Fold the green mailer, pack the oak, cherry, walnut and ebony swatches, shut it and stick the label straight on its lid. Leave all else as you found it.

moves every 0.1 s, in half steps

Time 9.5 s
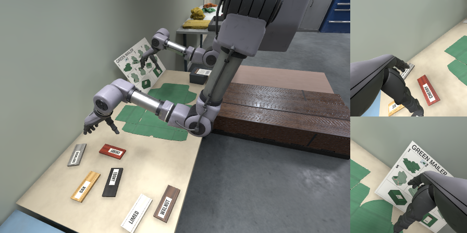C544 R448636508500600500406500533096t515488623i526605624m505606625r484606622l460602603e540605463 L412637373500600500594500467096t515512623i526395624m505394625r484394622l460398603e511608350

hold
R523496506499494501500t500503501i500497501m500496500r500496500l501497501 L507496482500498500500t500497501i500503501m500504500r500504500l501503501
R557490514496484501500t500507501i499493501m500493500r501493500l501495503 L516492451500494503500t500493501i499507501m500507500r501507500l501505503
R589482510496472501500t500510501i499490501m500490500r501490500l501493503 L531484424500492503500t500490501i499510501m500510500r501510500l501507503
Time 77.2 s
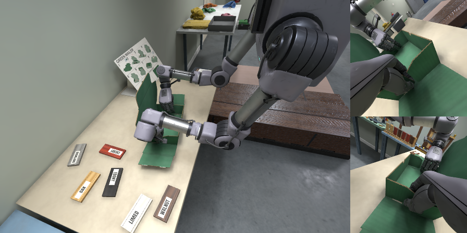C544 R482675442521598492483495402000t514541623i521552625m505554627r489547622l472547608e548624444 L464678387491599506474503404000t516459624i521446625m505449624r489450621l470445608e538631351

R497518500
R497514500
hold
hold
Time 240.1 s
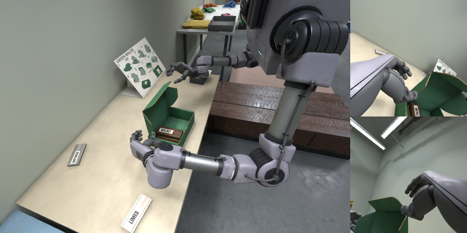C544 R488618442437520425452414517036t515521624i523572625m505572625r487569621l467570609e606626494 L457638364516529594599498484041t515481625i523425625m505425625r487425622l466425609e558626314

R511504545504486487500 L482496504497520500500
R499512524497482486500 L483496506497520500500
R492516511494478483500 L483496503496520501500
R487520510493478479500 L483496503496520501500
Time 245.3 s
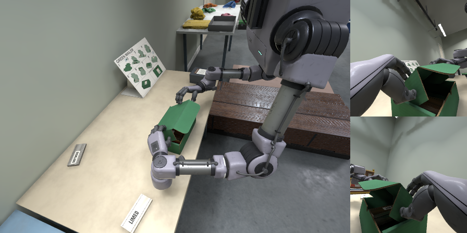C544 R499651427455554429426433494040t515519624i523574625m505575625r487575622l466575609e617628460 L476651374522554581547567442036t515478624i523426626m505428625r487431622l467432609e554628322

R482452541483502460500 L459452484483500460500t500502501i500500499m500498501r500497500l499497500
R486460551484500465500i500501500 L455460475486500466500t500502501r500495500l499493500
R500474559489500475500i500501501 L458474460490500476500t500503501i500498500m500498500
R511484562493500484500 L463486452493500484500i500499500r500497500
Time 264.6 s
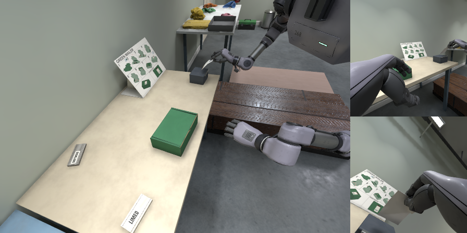C544 R553637525418542538462409518000t514542623i521550626m505552626r489545619l472548610e657592537 L558648371504575566579538453064t515493625i524414626m505414626r486413622l464413609e653632337

R500456500
hold
Rt507530484i498477488m500486492
hold
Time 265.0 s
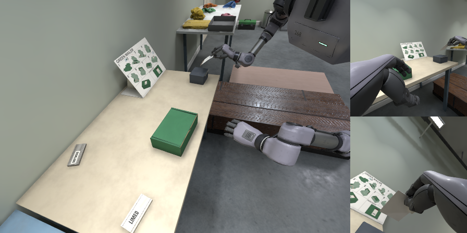C544 R553631525418542538462409518000t514542623i521550626m505552626r489545619l472548610e655587541 L558648371504575567579538453064t515493625i524414626m505414626r486413622l464413609e653632337

hold
B500500506
B500500517
R500500500 B500500531
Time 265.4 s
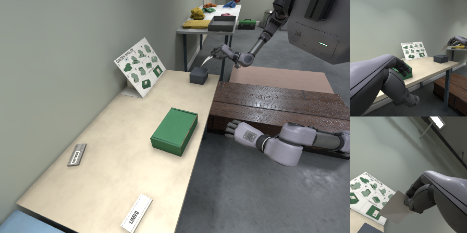C544 R551631523417542536462409517000t515542623i521550626m505552625r489545619l472548610e653587541 L559648370502575567580538454064t515493625i524414626m505414626r486413622l464413609e655632337

B500500544
B500500555
B500500563
B500500571
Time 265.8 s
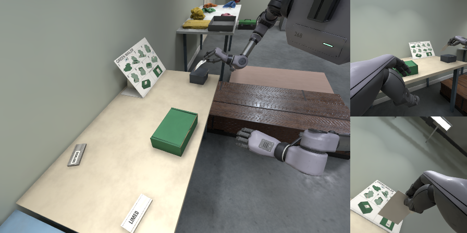C544 R536631509412542524460409511000t515542623i521550626m505552625r489545619l472548610e634587542 L567648358492575566586538467064t515493625i524414626m505414626r486413622l464413609e667632340

B500500576
B500500579
B500501580
B500501580
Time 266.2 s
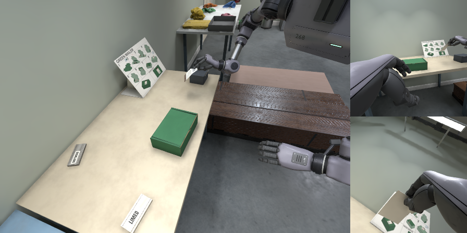C544 R519631482409542503458409501000t515542623i521550626m505552625r489545619l472548610e607587536 L582648342478575563591538487064t515493625i524414626m505414626r486413622l464413609e684632348

B500500575
Rt507530484m500485491 B500500570
B500500563
B500500553
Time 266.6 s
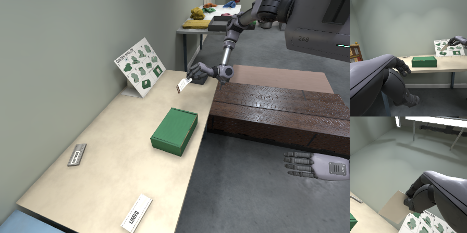C544 R508631456410542485459409493000t515542623i521550626m505551625r489545619l472548610e583587526 L599648331465575557592539506064t515493625i524414626m505414626r486413622l464413609e698632358

B499500542
B499500530
B500500517
hold
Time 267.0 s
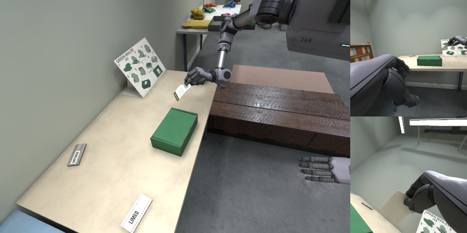C544 R506631443412542476459409489000t515542623i521550626m505551625r489545619l472548610e573587521 L608648328460575553591538515064t515493625i524414626m505414626r486413622l464413609e703632363

hold
hold
hold
hold
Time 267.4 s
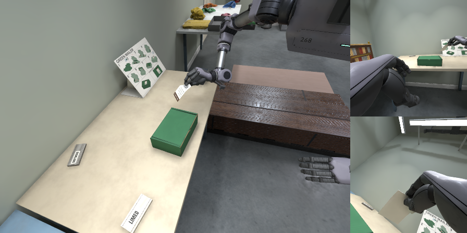C544 R505631443412542476460409489000t515542623i521550626m505551625r489545619l472548610e573587521 L608648328460575553591538514064t515493625i524414626m505414626r486413622l464413609e703632363

hold
R496500484500506500500
R490500467501512499500
R484500451503520500500
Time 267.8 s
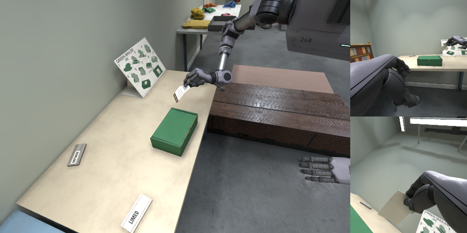C544 R504631439411542481459409491000t515542623i521550626m505551625r489545619l472548610e577593518 L608648328460575553591538514064t515493625i524414626m505414626r486413622l464413609e703632363

R480502441503524500500t507529485i498476488m500485490
R476506431503528500500
R475508421503532500500
R472510415503534500500
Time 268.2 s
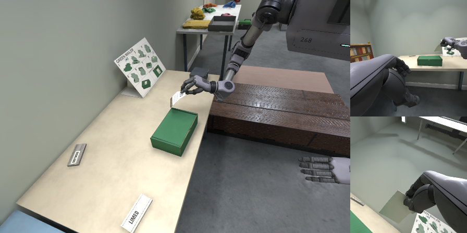C544 R499632425409542502458409498000t515542623i521550626m505551625r489545619l472548610e590617499 L608648328460575553591538514064t515493625i524414626m505414626r486413622l464413609e703632363

R470514411504534499500
R469518412504534499500
R469520418504532499500
R472520424501530499500
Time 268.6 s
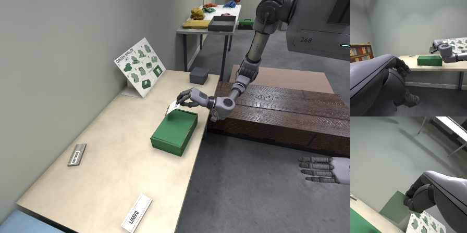C544 R493636408413542525458409506000t515542623i521550626m505551625r489545619l472548610e592634465 L608648328460575553591538514064t515493625i524414626m505414626r486413622l464413609e703632363

R477520435501526499500
R482518448501522499500
R486514460501516499500
R490508479501508499500
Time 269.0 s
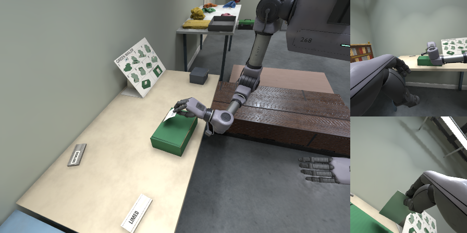C544 R489640398418542538459410511000t515542623i521550626m505551625r489545619l472548610e587636444 L608648328460575553591538514064t515493625i524414626m505414626r486413622l464413609e703632363

hold
hold
hold
hold
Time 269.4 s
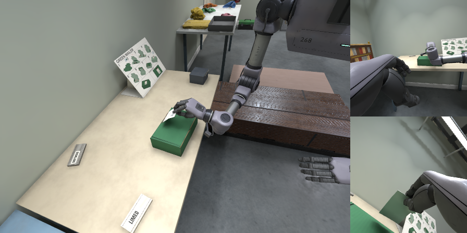C544 R489640398418542539458410511000t515542623i521550626m505551625r489545619l472548610e587636443 L608648328460575553591538514064t515493625i524414626m505414626r486413622l464413609e703632363

hold
R501510501
R501520501
R503528500
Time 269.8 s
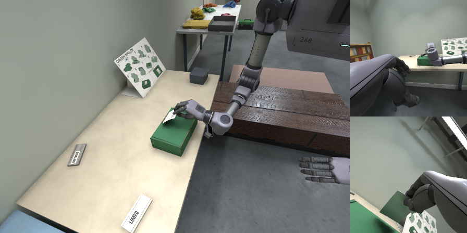C544 R489642398418542538458410511000t515542623i521550626m505551625r489545619l472548610e587636443 L608648328460575553591538514064t515493625i524414626m505414626r486413622l464413609e703632363

R506528497
R513528496
R518530493
R521532490
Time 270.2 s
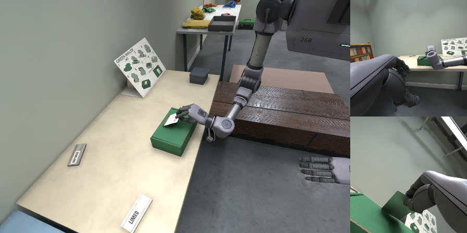C544 R492649397418542538458410511000t515542623i521550626m505551625r489545619l472548610e588636441 L608648328460575553591538514064t515493625i524414626m505414626r486413622l464413609e703632363

R518532490
R517530492
R514530494
R511528494
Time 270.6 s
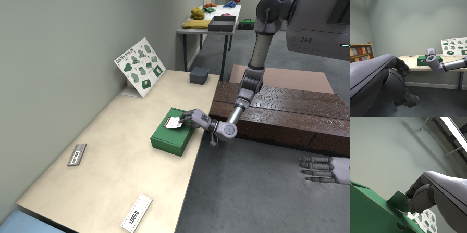C544 R495655396418542538458410510000t515542623i521550626m505551625r489545619l472548610e590636439 L608648328460575553591538514064t515493625i524414626m505414626r486413622l464413609e703632363

R507524496
R503514497
hold
hold
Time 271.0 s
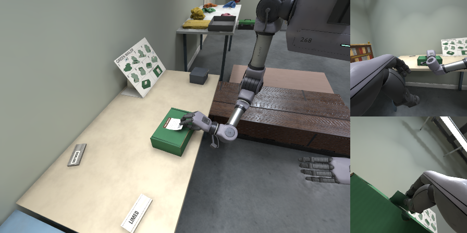C544 R496658395418542538459410511000t515542623i521550626m505551625r489545619l472548610e590635438 L608648328460575553591538514064t515493625i524414626m505414626r486413622l464413609e703632363

hold
R499496499496500490500t504515494i499487495m500492496
R494492500492500480500t501500500i500499500m500499500
R493490501484500470500t500499500i500501500m500501500r500501500l500501500
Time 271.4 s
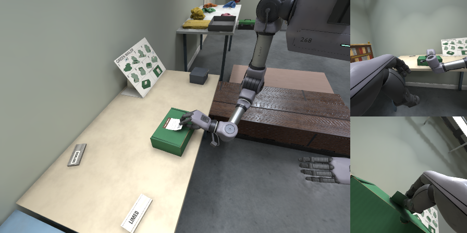C544 R495657395422551537450414514000t515540623i521551626m505551625r489545619l472548610e591636438 L608648328460575553591538514064t515493625i524414626m505414626r486413622l464413609e703632363

R492492503482500465500
R490492504479502456500t500500499i500501500m500501500r500502500l500502500
R489494506479502451500t500499500i500501500m500501500r500502500l500502500
R487494504476500448500t500495500i500505500m500505500r499506501l499505500
